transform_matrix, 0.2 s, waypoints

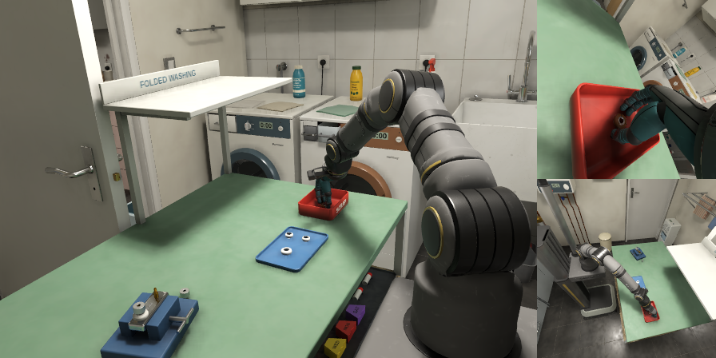R 453 -458 17, 0 0 -100, 65 -76 0, 34, tips 11 16 104, 20 62 105, 5 63 106. Base. Camera 35 534 512, 48 -80 -36, -87 -49 -6
matrix: 0.762 0.647 -0.002 0.453 0.647 -0.762 0.001 -0.458 -0.001 -0.002 -1.000 0.017; gripper: 0.034; thumb: 0.011 0.016 0.104; index: 0.020 0.062 0.105; middle: 0.005 0.063 0.106
base: 0.000 0.000 0.000

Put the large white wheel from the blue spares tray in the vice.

gripper: 0.037; thumb: 0.013 0.014 0.104; index: 0.020 0.064 0.105; middle: 0.005 0.064 0.106
